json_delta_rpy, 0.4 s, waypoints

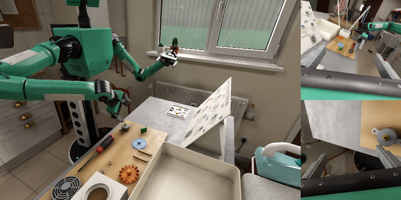R 468 -285 99, 12 61 -78, 6 -79 -61, 110. L 580 101 270, 0 -100 -7, -98 -1 19, 110. Base. Camera 810 -886 525, -28 84 -47, 94 33 3

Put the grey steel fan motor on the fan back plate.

{"right": {"position": {"x": 8.2, "y": -30.2, "z": -9.1}, "rotation": {"roll": -22.0, "pitch": -9.5, "yaw": 15.5}}, "left": {"position": {"x": -0.1, "y": 0.0, "z": 0.0}, "rotation": {"roll": 0.0, "pitch": -0.1, "yaw": 0.0}}, "base": {"forward": 0.0, "left": -0.1, "turn_left": 0.0}}
